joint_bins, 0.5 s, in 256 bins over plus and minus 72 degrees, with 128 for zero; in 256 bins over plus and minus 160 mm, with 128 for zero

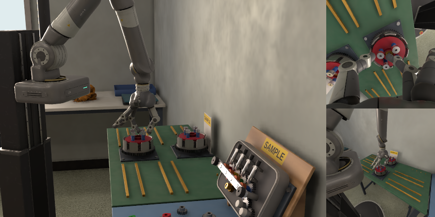R joints -5 35 26 132 -50 24 -119, 397 187 130, 0 0 -100, -100 -2 0, 28, tips 0 -27 176, 30 125 157, 0 25 178, -30 122 160. Torso joints 930. Base. Camera 1012 -1365 594, -31 93 -22, 95 32 -1

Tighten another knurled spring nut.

129 129 129 128 125 129 121 45 128 130 128 128 128 128 128 127 128 128 128 128 128 128 128 128
